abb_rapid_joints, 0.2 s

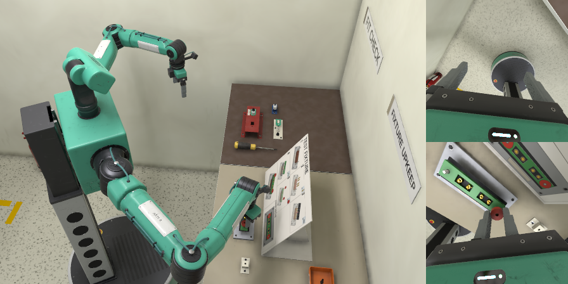R joints 79 75 -90 114 -96 82 -161, 487 -417 77, -1 1 -100, 34 -94 -1, 23. L joints 96 62 -85 120 98 -98 59, 484 291 228, 0 0 -100, 0 -100 0, 110. Torso joints 623. Base. Camera 41 -1209 1437, 26 65 -71, 92 -39 -2
T_ROB_R: MoveAbsJ [79.5,75.4,-89.7,113.9,-95.9,82.1,-161.3], vmax, fine, tool0;
T_ROB_R: g_MoveTo 23.1;
T_ROB_L: MoveAbsJ [95.9,62.0,-84.7,120.1,97.7,-97.7,58.8], vmax, fine, tool0;
T_ROB_L: g_MoveTo 110.0;
Set_torso [622.8];
Set_base [0.0,0.0,0.0];

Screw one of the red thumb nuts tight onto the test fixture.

T_ROB_R: MoveAbsJ [78.8,75.3,-90.0,113.7,-96.4,81.4,-161.2], vmax, fine, tool0;
T_ROB_R: g_MoveTo 13.3;
